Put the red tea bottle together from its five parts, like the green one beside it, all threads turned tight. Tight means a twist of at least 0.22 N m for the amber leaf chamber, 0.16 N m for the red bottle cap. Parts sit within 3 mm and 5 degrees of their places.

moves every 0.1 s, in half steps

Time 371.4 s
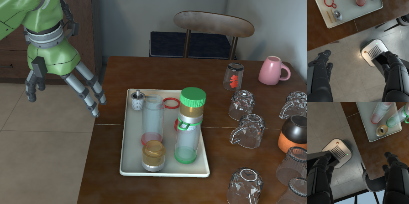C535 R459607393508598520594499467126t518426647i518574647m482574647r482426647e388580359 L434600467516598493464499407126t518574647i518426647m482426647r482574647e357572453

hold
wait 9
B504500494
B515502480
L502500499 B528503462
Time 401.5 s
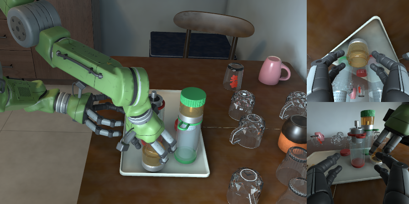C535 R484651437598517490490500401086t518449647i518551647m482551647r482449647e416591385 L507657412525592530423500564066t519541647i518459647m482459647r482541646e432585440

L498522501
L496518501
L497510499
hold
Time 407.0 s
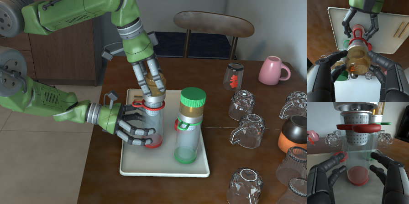C535 R505658435598517490490500401063t518459646i518538646m482539646r482461646e424591392 L506622435538592502493500600047t519531646i518469646m482469646r482531646e413587459

L499508498
Rr500498500 L499508498
L497510499
L497512499
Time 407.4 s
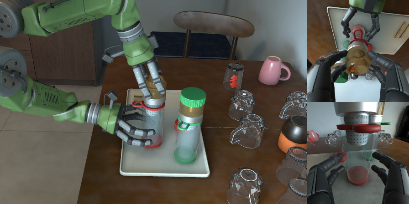C535 R505658435598517490490500401071t518456647i518543646m482543646r482456646e424591392 L506623435539592502493500600047t519531646i518469646m482469646r482531646e413588459

L497498499
hold
hold
hold
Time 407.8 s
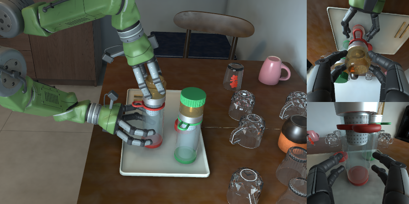C535 R505658435598517490490500401071t518456647i518543646m482543646r482456646e424591392 L506623435538592502493500600047t519531646i518469646m482469646r482531646e413588459

hold
hold
hold
L498498501
hold
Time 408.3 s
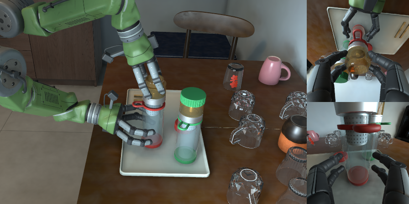C535 R505658435598517490490500401071t518456647i518543646m482543646r482456646e424591392 L506623435538592502493500600047t519531646i518469646m482469646r482531646e413588459

hold
L496496499
L496498499
L497502499i501533488m501532489r501468488
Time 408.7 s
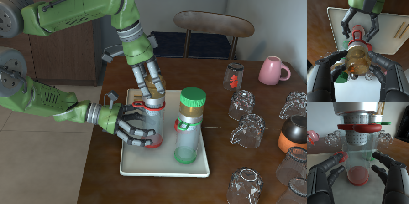C535 R505658435598517490490500401071t518456647i518543646m482543646r482456646e424591392 L506623435538592502493500600047t519531646i518469646m482469646r482531646e412588459

L497504499i501533488m501532489r501468488
L497504499i501533488m501532489r501468488
L497506499i501533488m501532489r501468488
L499506498i501533488m501532489r501468488
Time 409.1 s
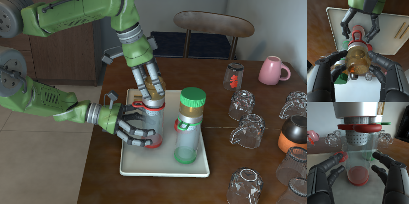C535 R505658435598517490490500401071t518456647i518543646m482543646r482456646e424591392 L505624435538592502493500600047t519531646i518469646m482469646r482531646e412588459

Li501533488m501532489r501468488
Li501533488m501532488r501468488
Li501533488m501532488r501468488
Li501533488m501532488r501468488
Rt500502500i500498500m500497500r500502500 Li501533488m501532488r501468488
Rt500505500i500495500m500495500r500505500 Li501533488m501532488r501468488
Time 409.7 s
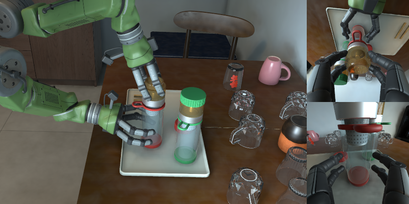C535 R505658435598517490490500401071t518456647i518543646m482543646r482456646e424591392 L506625435538592503493500600047t519531646i518469646m482469646r482531646e412588459

Rm500495500 Li501533488m502532489r501468488
Rt500505500i500495500m500495500r500505500 Lt499477492i502533488m502532489r502468488
Rt500505500i500495500m500495500r500505500 Li502533488m502532488r502468488
Rt500505500i500495500m500495500r500505500 Li502533488m502532488r502468488
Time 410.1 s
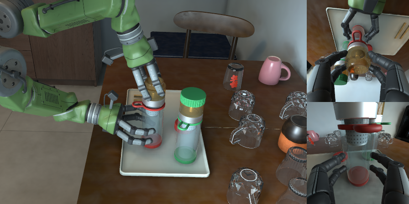C535 R505658435598517490490500401058t518463647i518537646m482537646r482463647e424591392 L506625435538592502493500600047t519531646i518468646m482469646r482531646e412588459

Rt500501500i500499500m500500501r500505500 Li502533488m502532488r502468488
Rt500504499i500494499m500494499r500506499 Li502533488m502532488r502468488
Rt500514497i500480496m500480496r500519496 Li502533488m502532488r502468488
Rt500523494i500468491m500467491r500530492 Li502533488m502532489r502468488
Rt500524493i500465489m500465489r500534489 Li502533488m502532489r502468488
Rr500533490 Li502533488m502532488r502468488
Lt499481495i501527492m501527492r501474492
Lt500493499i501511498m501511498r501490498
Lt500501500i500499500m500499500r500501500
Lt500501500m500499500
Lt500501500i500499500m500499500r500501500
Lt500502500i500498500m500499500r500501500
Lt500505500i500495500m500495500r500505500
Lt500509500i500492500m500491500r500509500
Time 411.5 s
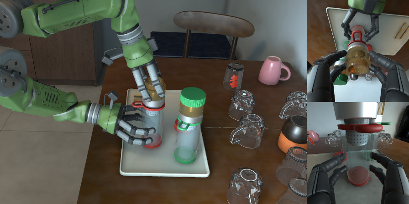C535 R505658435598517490490500401054t518465646i518535646m482535646r482465646e424591392 L506625435538592502493500600055t519535646i518465646m482465647r482534646e412588459

Lt500506500i500494500m500493500r500507500
Lm500496500
Li500499500
hold
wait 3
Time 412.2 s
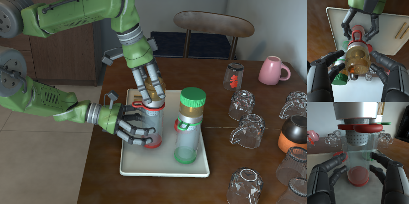C535 R505658435598517490490500401054t518465646i518535646m482535646r482465646e424591392 L506625435538592502493500600066t519541646i518459646m482459647r482541646e412588459

L500500500500500513500
L502498499498500528500
L504498499498500534500
L504498499499500536500
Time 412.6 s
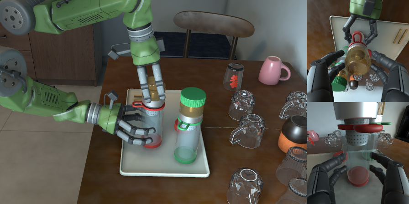C535 R505658435598517490490500401054t518465646i518535646m482535646r482465646e424591392 L506625435521598501493500600066t519541646i518459646m482459647r482541646e420585457

L504498499497500537500
L504496499496500535500
L500496500499500523500
hold
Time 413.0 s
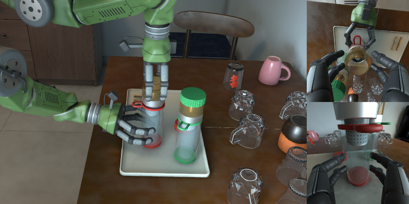C535 R505658435598517490490500401054t518465646i518535646m482535646r482465646e424591392 L506625435500600500493500600066t519541646i518459646m482459647r482541646e433578455

L497498499
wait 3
R497498499
hold
hold
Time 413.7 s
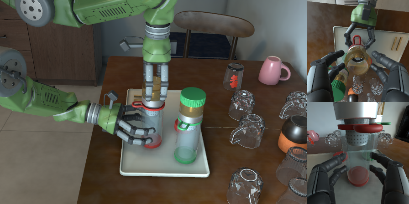C535 R505658435598517490490500401054t518465646i518535646m482535646r482465646e424591392 L506625435500600500493500600066t519541646i518459646m482459647r482541646e433577455

Lt500498500i500502500m500502500r500498500
Lt500495500i500505500m500505500r500495500
hold
L497498499500508500500t500495500i500505500m500505500r500495500
L497500499500542500500t500495500i500505500m500505500r500495500
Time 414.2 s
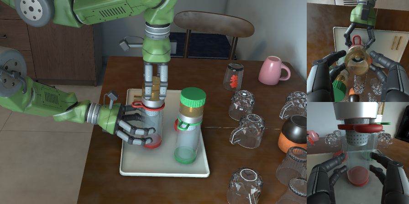C535 R505658435598517490490500401054t518465646i518535646m482535646r482465646e424591392 L506625435500600500499500600055t519535646i518464646m482464647r482536646e433577455

L497500499500578500500t500495500i500505500m500505500r500495500
L497500499500598500500t500495500i500505500m500505500r500495500
L499498498500604500500t500501500i500501500m500501500r500495500
L498498501500604500500t500499500i500502500m500502500r500499500
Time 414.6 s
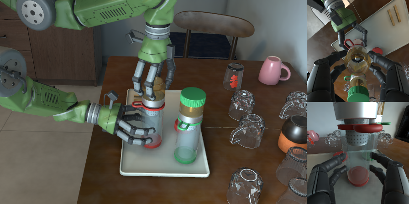C535 R505658435598517490490500401054t518465646i518535646m482535646r482465646e424591392 L506625435500600500556500583050t519532647i518466647m482467647r482532646e434580454

L497498499500604500500t500491498i500515497m500514497r500487498
Re500498500 L497498499500604500500t500481495i500527492m500527492r500475492e506520498
L497500499500604500500t500476492i500535487m500534487r500466487
L500498500500604500500i500533488m500533488r500467488
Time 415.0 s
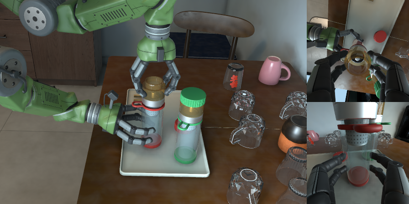C535 R505658435598517490490500401054t518465646i518535646m482535646r482465646e424591392 L506625435500600500599500512046t519530646i518469646m482470646r482530646e434583454

L498498501500602500500
L497498499500602500500t499478493
L497498499499604498500
L500498500499604498500
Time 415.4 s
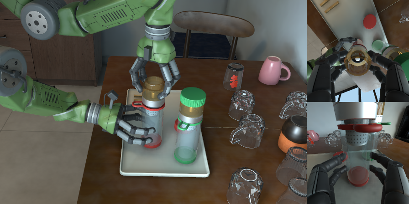C535 R505658435598517490490500401054t518465646i518535646m482535646r482465646e424591393 L506625435500600500581500441046t520530646i518469646m482470646r482530646e435586454

L498498501500596500500
L497498499500562500500
hold
hold
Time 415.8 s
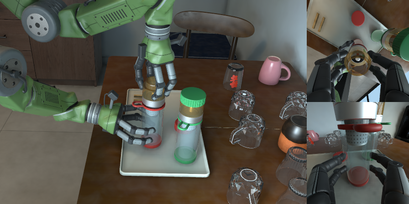C535 R505658435598518490490500401054t518465646i518535646m482535646r482465646e424591392 L506625435500600500554500416046t519530646i518469646m482470646r482530646e435587454

R497498499
Lt499483495i500526492m500525492r500476492
Lt500494499i500509499m500509499r500491499
Lt500501500i500499500m500499500r500501500
Lt500501500i500499500m500499500r500501500
L498498501500496500500t500502500i500499500m500499500r500501500
L498498501500478500500t500502500i500498500m500498500r500501500
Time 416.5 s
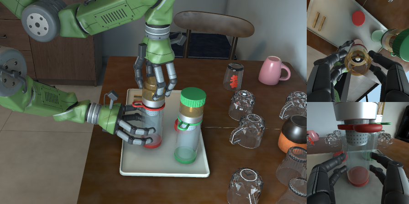C535 R505658435598518490490500401054t518465646i518535646m482535646r482465646e424591392 L506625435500600500557500418051t520533646i518466647m482467647r482533646e435587454

L500500500500456500500t500504500i500496500m500495500r500504500
L497500499500428500500t499504500m500495500r500505500
L497498499502404499500m500496500r500505500
L497498499502394499500i500499500m500499500r500502500
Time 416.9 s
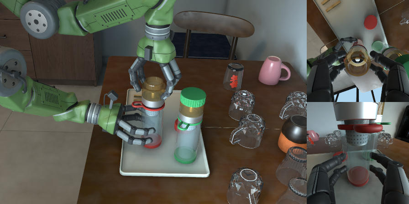C535 R505658435598517490490500401054t518465646i518535646m482535646r482465646e424591392 L506625435500600500592500461058t519537646i518463647m482462647r482537646e435585454

L497498499500394500500
L497498499500394500500
L497498499500392500500
L497500499500392500500
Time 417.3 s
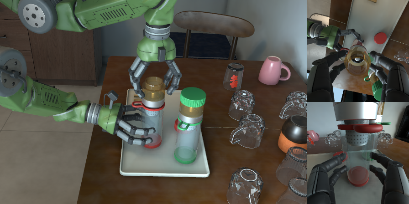C535 R505658435598517490490500401054t518465646i518535646m482535646r482465646e424591392 L506625435500600500593500537058t519537646i518463647m482462647r482538646e434582454

L498500501500394500500
L499498498500394500500
L497498499500394500500
L497498499502394499500
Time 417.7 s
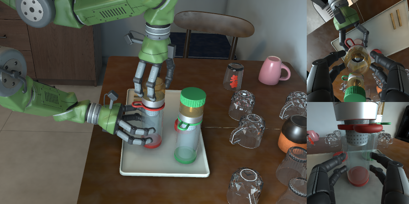C535 R505658435598517490490500401054t518465646i518535646m482535646r482465646e424591392 L506625435500600500540500592058t519537646i518463647m482462647r482538646e433578455

L497500499500392500500e498490501
L499498498500392500500
L498498501500394500500
L497498499500394500500
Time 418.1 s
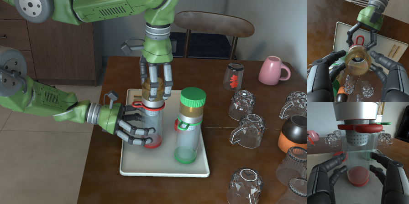C535 R505658435598517490490500401054t518465646i518535646m482535646r482465646e424591392 L506625435499600500464500593058t519537646i518463647m482462647r482538646e433575455

L497498499500392500500
L497498499502392499500
L497500499502394499500e498490501
L497498499499394498500
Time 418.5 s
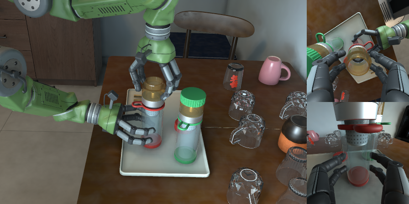C535 R505658435598517490490500401054t518465646i518535646m482535646r482465646e424591392 L506625435500600500413499550058t519537646i518463647m482462647r482538646e432572455

L497498499499394498500
L498498501500392500500
L498498501500392500500
L497498499500394500500
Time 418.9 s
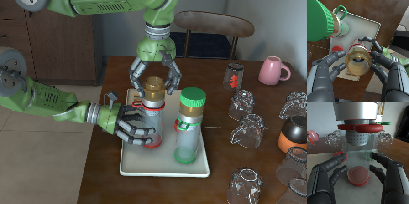C535 R505658435598517490490500401054t518465646i518535646m482535646r482465646e424591392 L506625435500600500406500465058t519537646i518463647m482462647r482538646e432568455

L497500499500394500500e500488500
L499498498500394500500
L499498498500392500500
L497498499502392499500e500494500
